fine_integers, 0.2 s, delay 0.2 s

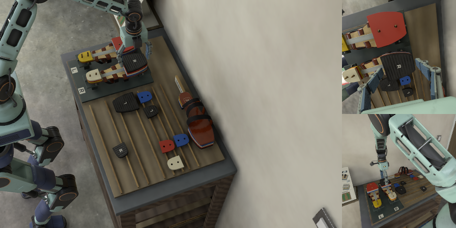R 566 97 130, 0 0 -100, 100 1 0, 105. Base. Camera 191 -1049 1612, 24 48 -84, 93 -37 5
56609,9732,13030,-22072,-22284,-28,10548,0,0,0

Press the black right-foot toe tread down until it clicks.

56650,9744,14713,-22073,-22289,-37,10547,1,-4,0
